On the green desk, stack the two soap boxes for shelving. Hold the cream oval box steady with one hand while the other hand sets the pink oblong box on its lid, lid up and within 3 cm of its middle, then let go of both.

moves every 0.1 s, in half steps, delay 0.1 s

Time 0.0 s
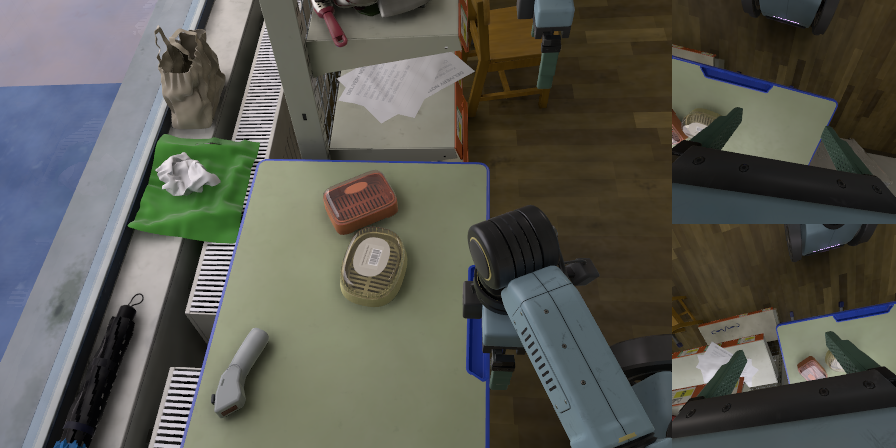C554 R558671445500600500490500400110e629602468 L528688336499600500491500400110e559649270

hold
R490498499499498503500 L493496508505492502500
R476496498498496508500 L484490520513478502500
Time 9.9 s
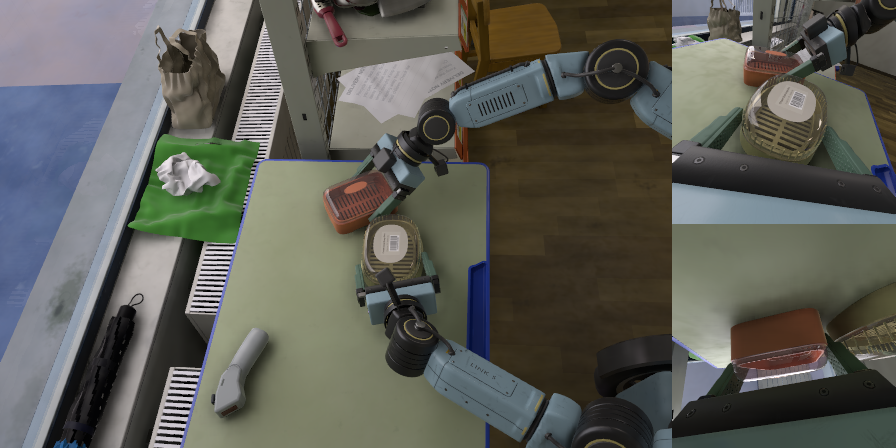C554 R480744436432568473536500407093e590686450 L493742401487537592599499514110e565722313

hold
R500500500500500500497 L499502498500500500497
R500500500500500500497
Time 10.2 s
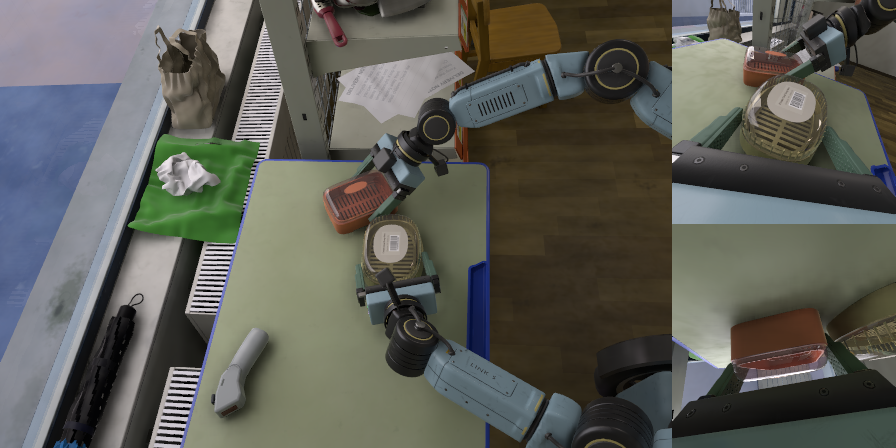C554 R480744436432568473536500407093e590686450 L493742401487537592599499514110e565722313

L500502500498500501497
hold
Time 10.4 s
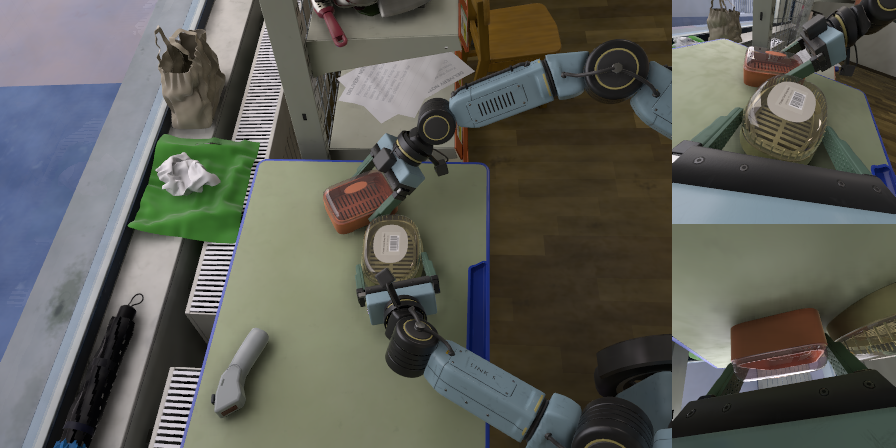C554 R480744436432568473536500407093e590686450 L493742400487537592599499514109e565722313

L500502500500500500497
L500502500500500500497
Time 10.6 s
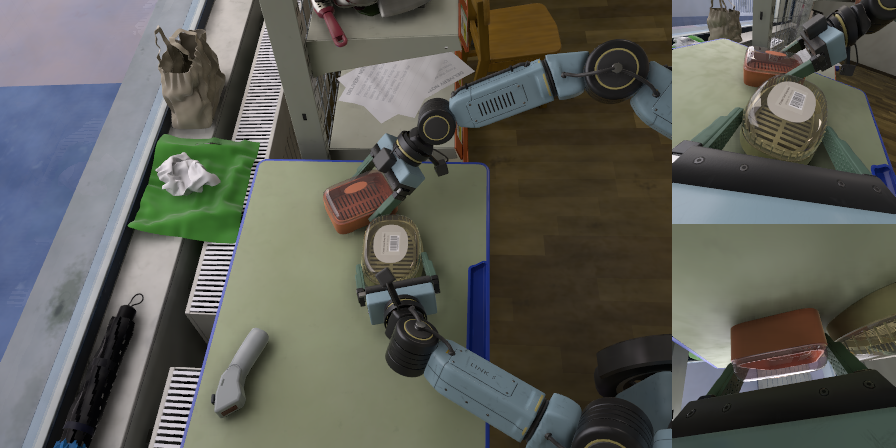C554 R480744436432568473536500407093e590686450 L493742400487537592599500514109e565722313

L500502500500500500497
R500500500500500500497 L500502500500500500497
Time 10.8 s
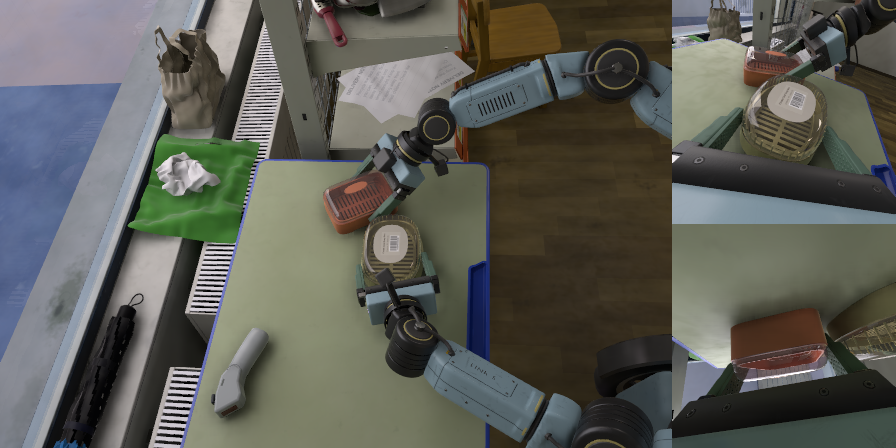C554 R480744436432568473536500407093e590686450 L493742400487537592599499514108e565722313

R500500500500500500497 L500502500498500501497
R500500500500500500497 L500502500498500501497
R498500501500500500497
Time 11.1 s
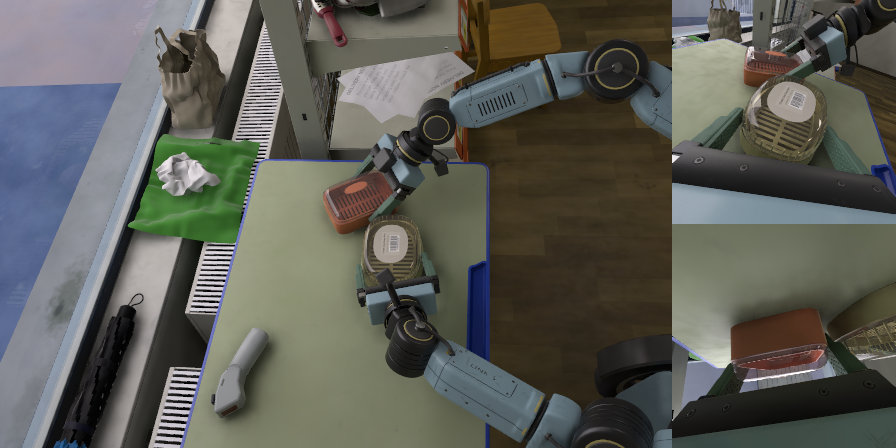C554 R480744436432568473536500407093e590686450 L493742400487537592599500514108e565722312

R498500501500500500497 L500502500500500500497
L500502500500500500497
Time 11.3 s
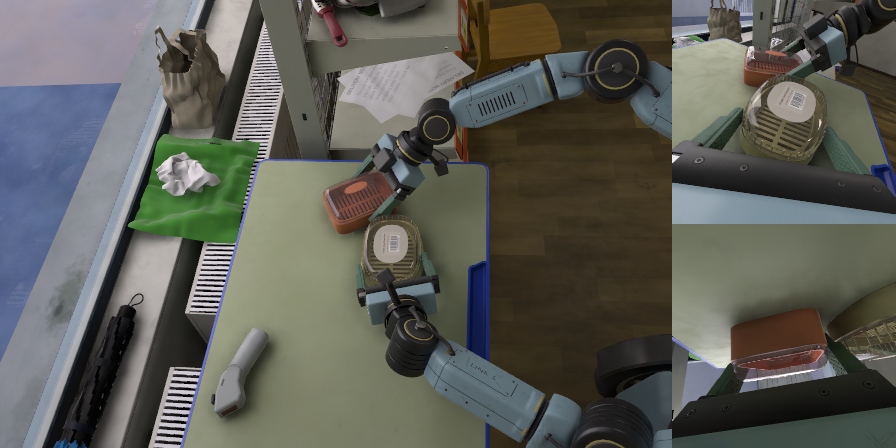C554 R480744436432568473536500407093e590686450 L493742400487537592599500514108e565722312

R502500499500500500497 L500502500500500500497
R500500500500500500497 L500502500500500500497
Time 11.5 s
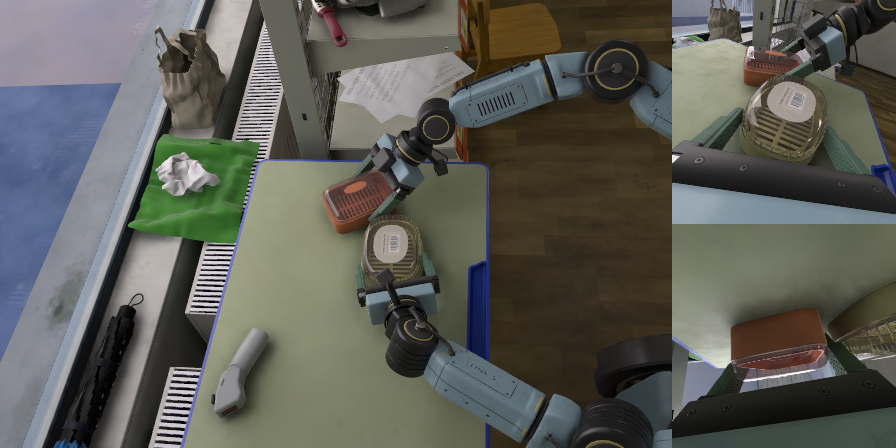C554 R480744436432568473536500407093e590686450 L493742400487537592599499514108e565723312

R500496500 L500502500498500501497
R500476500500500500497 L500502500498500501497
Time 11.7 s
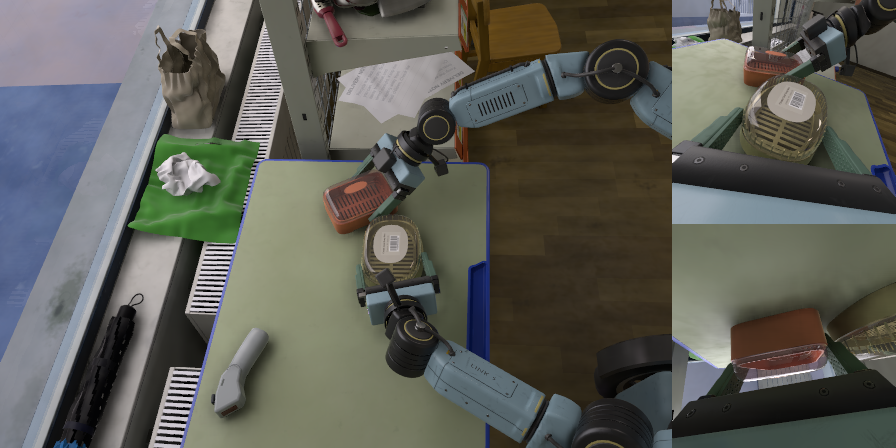C554 R480744436432568473536500407093e590686450 L493742400487537592599499514108e565723312

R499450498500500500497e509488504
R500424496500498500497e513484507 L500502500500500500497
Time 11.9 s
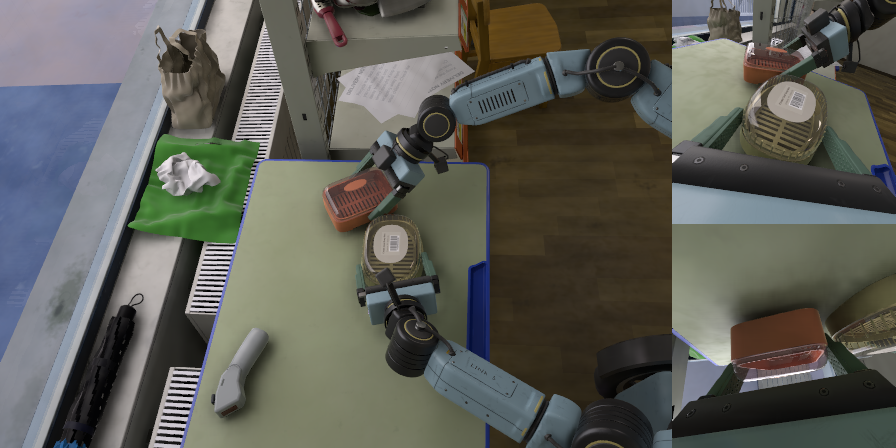C554 R480741436432568473536500407093e591685450 L493742400487537592599500514108e565723312

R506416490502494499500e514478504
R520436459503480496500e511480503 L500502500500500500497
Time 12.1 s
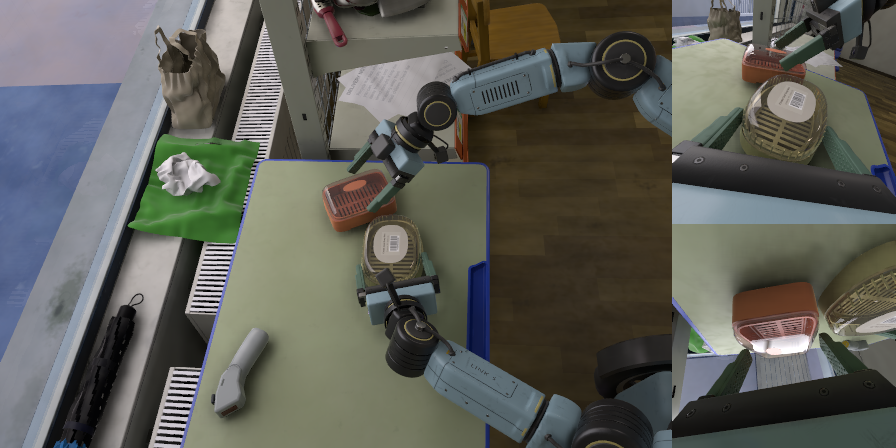C554 R481730435432568472538500408094e593682451 L493742400487537592599499514108e565723312

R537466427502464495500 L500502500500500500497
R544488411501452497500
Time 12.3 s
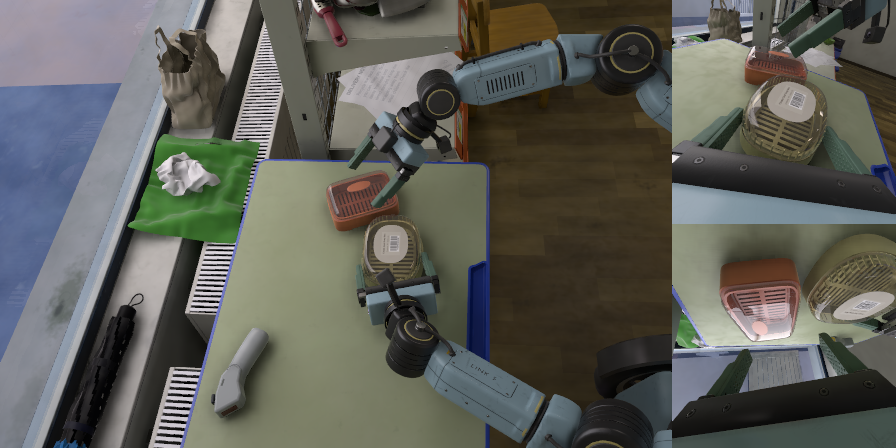C554 R483726429436570467546500411094e593681451 L493742400487537592599499514108e565723312

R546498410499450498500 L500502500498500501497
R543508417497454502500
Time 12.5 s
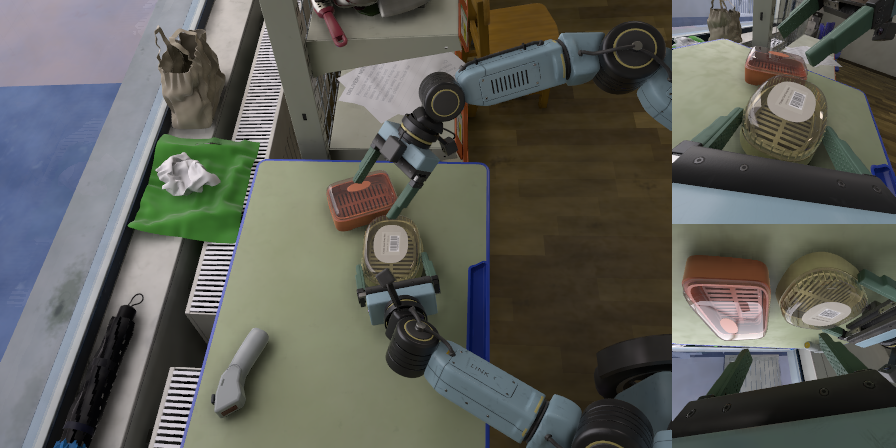C554 R490725417446570454565500424094e594682453 L493742400487537592599500514108e565723312

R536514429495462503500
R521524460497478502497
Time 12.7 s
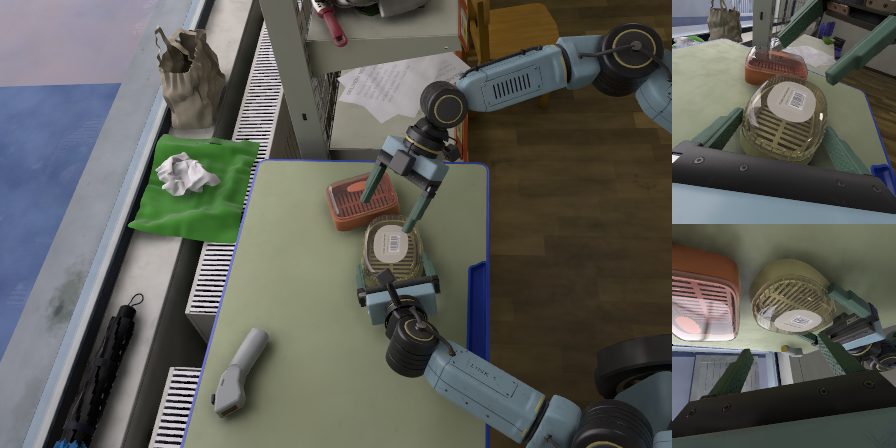C554 R493726411451569447573500432090e594683453 L493742400487537592599500515108e565723312

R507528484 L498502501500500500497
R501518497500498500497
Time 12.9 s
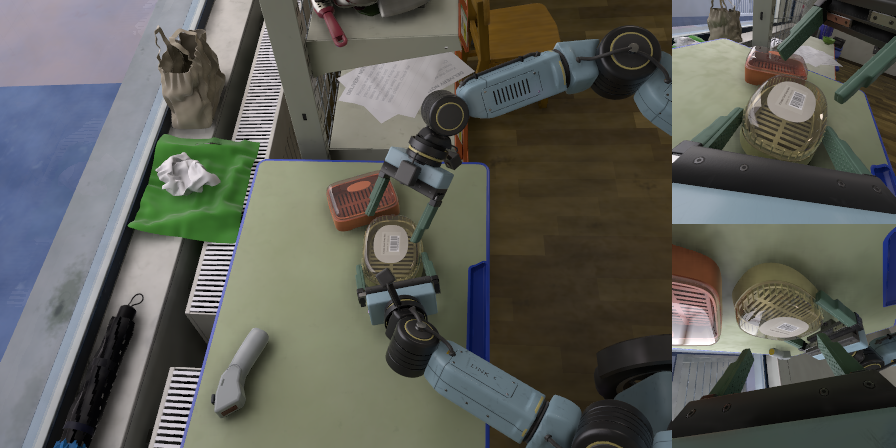C554 R495729407454568443578500437087e594685454 L493742400487537592599499514108e565723312

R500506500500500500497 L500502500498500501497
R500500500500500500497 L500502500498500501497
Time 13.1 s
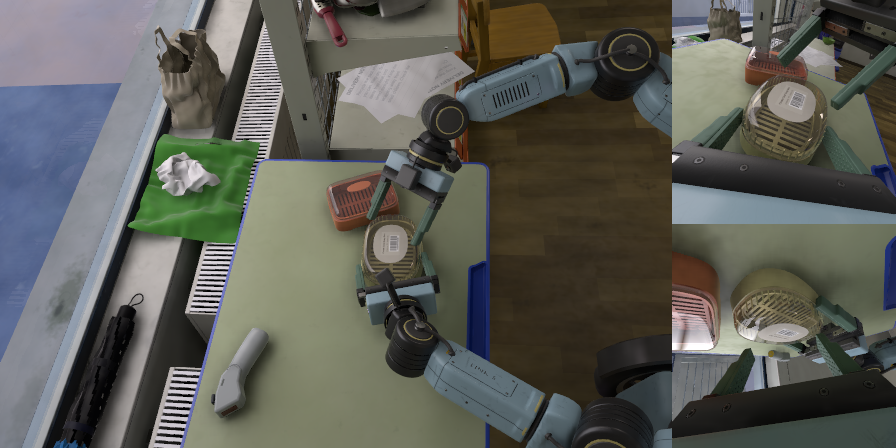C554 R495730407454568443578500437084e594686454 L493742400487537592599499514108e565722313

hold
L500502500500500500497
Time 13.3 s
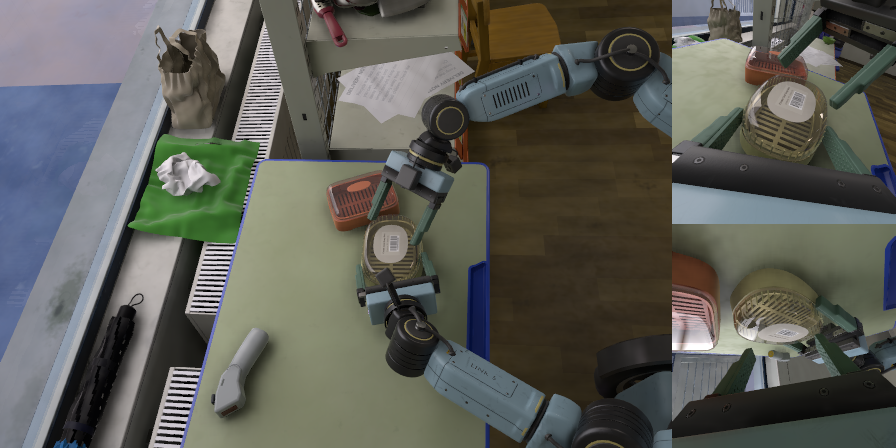C554 R495730407454568443578500437083e594686454 L493742400487537592599500515108e565723312

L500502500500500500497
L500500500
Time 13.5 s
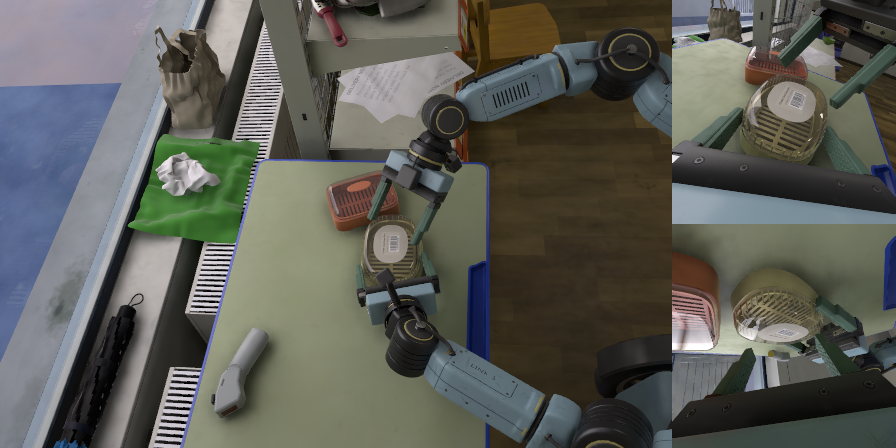C554 R495730407454568443578500437083e594686454 L493742400487537592599499515108e565723312

L500500500500500500497
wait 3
R494488522502506499527 L499500498500500500497
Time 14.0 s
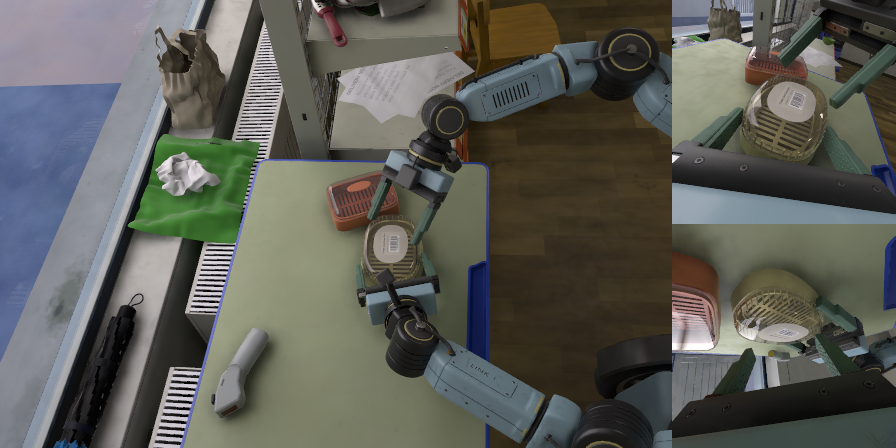C554 R495730407454568443578500437083e594686454 L493742400487537592599499515108e565723312

R484476546502514499500 L499500494500500500497
R476480564503534496500 L500500491
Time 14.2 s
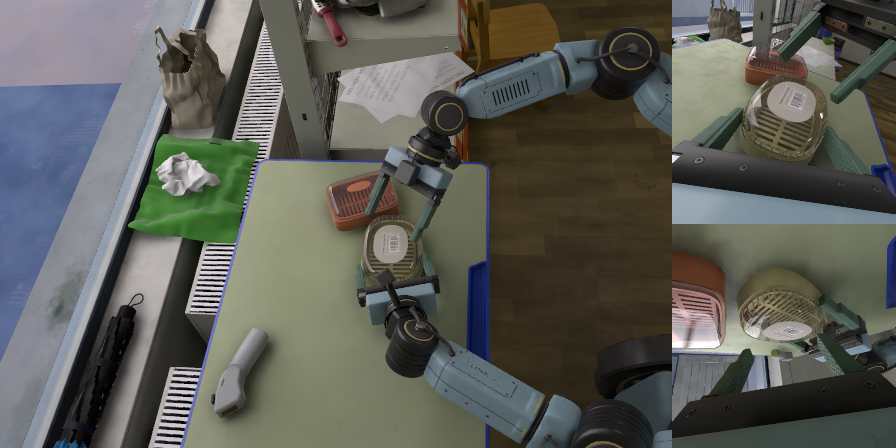C554 R494728411452569445576500435096e594685454 L493742400487537592599499515108e565723312

R471494571504554495500 L501500490
R469498575502562499500 L500500488
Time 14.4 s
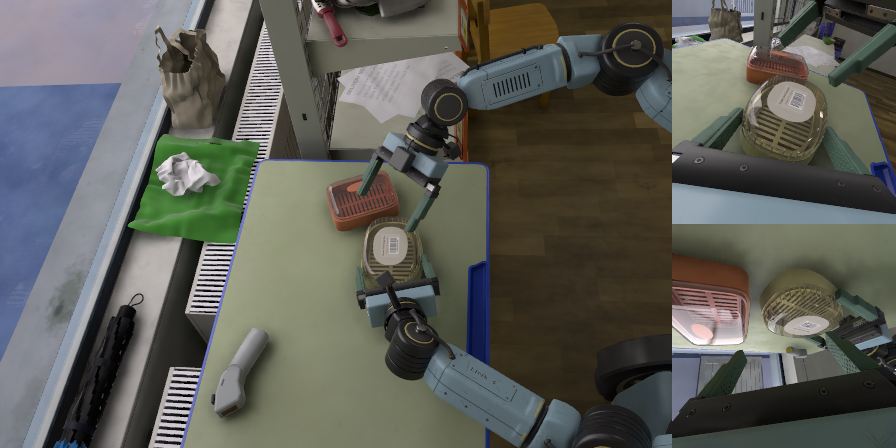C554 R491727418446570454565500424110e595683454 L493742399487537592599499515108e565724311

R470498574499560503500 L498500488
R477498561498550505500 L500500491500500500497
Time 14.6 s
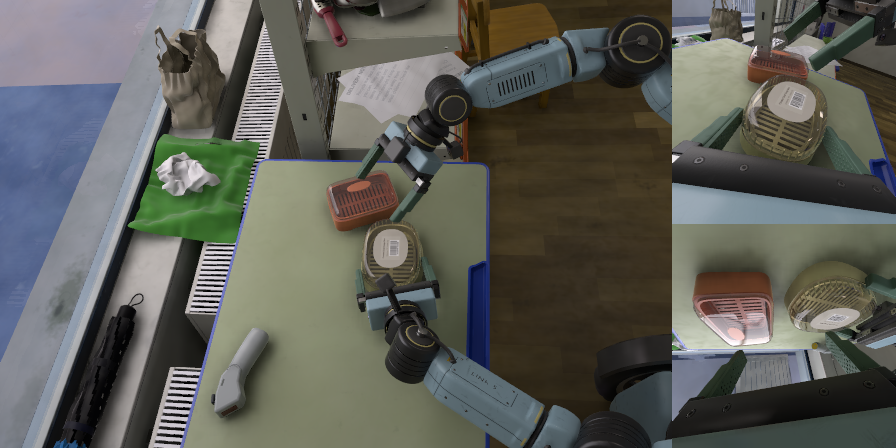C554 R487727426437570468546500411110e596679454 L493742398487537592599499515108e564725309

R484496541497536506500
R491498521497518504500 L498500497500500500497
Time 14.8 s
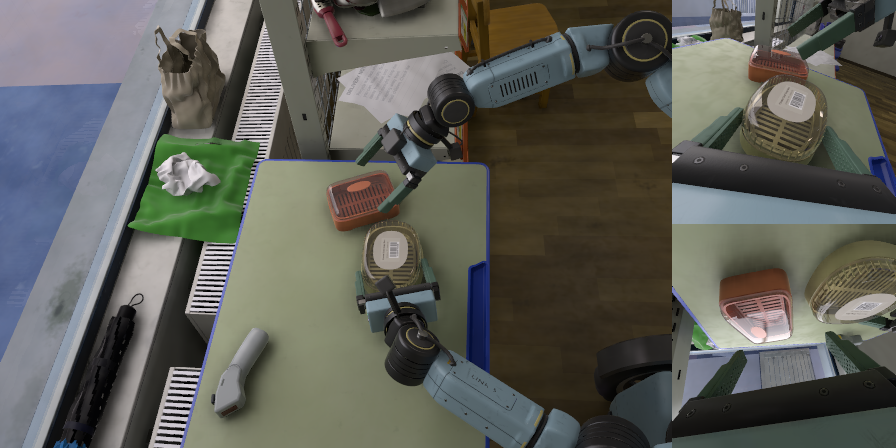C554 R485726432431569479530500405110e597676452 L493742397487537592599499515108e564726308

R498500508500506500500 L500500500500500500497
L500500500500500500497
